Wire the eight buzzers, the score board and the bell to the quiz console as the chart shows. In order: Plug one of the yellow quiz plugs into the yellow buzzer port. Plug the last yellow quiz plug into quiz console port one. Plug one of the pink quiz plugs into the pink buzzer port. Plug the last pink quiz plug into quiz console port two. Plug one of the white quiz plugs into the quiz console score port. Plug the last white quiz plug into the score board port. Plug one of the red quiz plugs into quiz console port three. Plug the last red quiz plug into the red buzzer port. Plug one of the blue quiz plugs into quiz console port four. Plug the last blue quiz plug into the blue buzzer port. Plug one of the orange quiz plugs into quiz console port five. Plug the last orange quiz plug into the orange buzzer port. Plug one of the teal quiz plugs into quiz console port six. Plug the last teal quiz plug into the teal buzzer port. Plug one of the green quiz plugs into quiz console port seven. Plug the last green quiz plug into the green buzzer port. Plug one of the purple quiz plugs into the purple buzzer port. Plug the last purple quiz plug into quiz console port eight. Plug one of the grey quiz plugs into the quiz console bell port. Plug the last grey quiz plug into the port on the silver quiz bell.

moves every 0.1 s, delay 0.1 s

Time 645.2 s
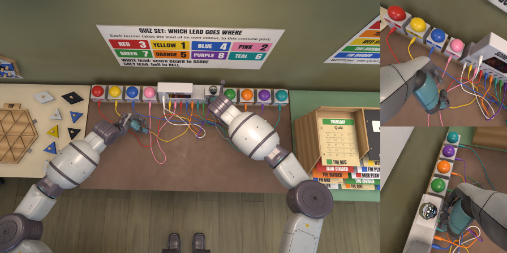C578 R532774340447575541580560495000t525546634i528571636m509556578e602695228 L453781309576563489540440431010t524464633i526420635m509445593e359708201

R499500500t500499500i500502500
R500499499t500499500
R503495496t500494500i500505500m500500501
R506490491t500491499i499509499m500499507
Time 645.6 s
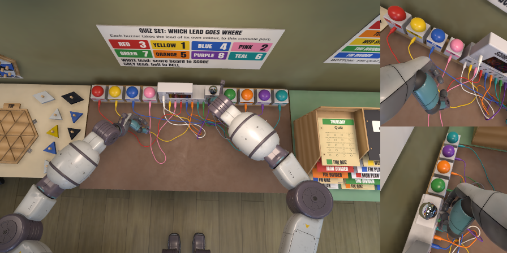C578 R532774340447575541580560495000t525545634i528573636m509556578e602695227 L453781309576563489540440431010t524464633i526420635m509445593e359708201

R505484485i498506499m500498509
R502481479t499496500m500498509e518486492
R496479472500499499500m500500507
R493479466499497496500m500501505
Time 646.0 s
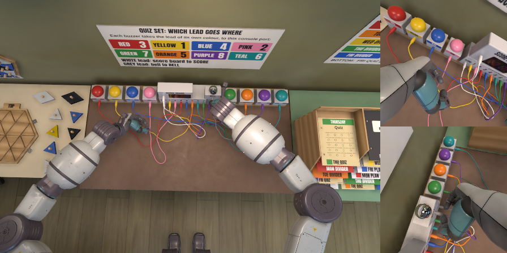C578 R533767333448574541580559495010t524536633i526580635m509553588e610690224 L453781309577563489540440431010t524464633i526420635m509445593e359708201

R492482461499495493500
R494487460499493490500e511483494
R497491467499493490500m500500501e507484496
R498495476499495492500e503488498
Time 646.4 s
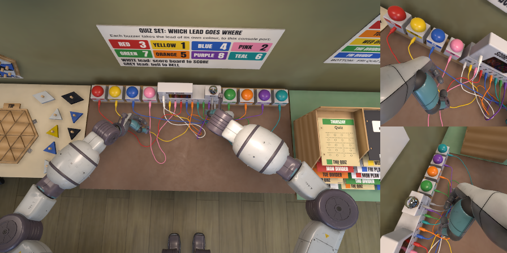C578 R531761317453580538586551501011t524536633i526580635m509554592e615684221 L453781309577563489540440431010t524464633i526420635m509445593e359707201

R499498487499497496500
hold
hold
hold
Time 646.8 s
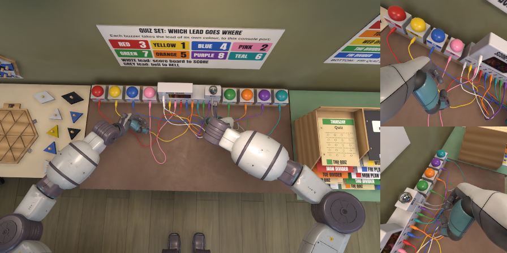C578 R531760312456582536589546504011t524536633i526580635m509554593e615682221 L453781309576563489540440431010t524464633i526420635m509445593e359707201

hold
hold
R499499492500500497500 L500498492502500501500
R498499483500500494500 L500495483505500503500
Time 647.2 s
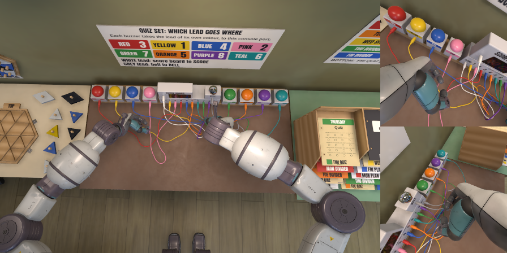C578 R531760311458583536590544504011t524536633i526580635m509554593e615682221 L453780307576564490540441430010t524464633i526420635m509445593e359707200

R496499473500500490500 L500492472508500505500e480489481
R496498469501500488500e494490504 L499489465510500506500
R496499472500500489500e493490504 L499489462511500506500
R498499479500500492500 L499490464510500505500
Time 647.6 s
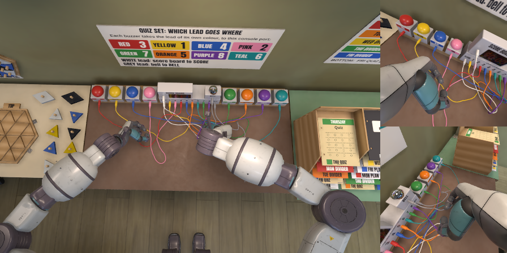C578 R530760300469587537595532504011t524536633i526580635m509554593e614679222 L453777295571571498545454423010t524464633i526420635m509445593e350703191

R499500489 L500494472508500504500
R500501497499500498500 L501496481505500503500
L502497491
hold
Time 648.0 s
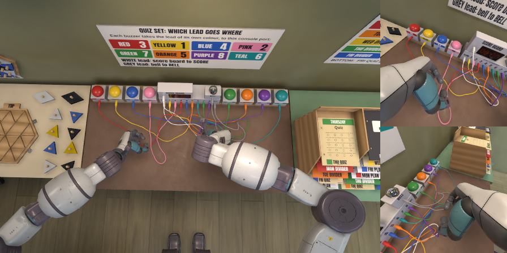C578 R530760298472589536596528504011t524536633i526580635m509554593e613678222 L453775287567574505547462420010t524464633i526420635m509445593e346702185

R500501500
hold
hold
hold
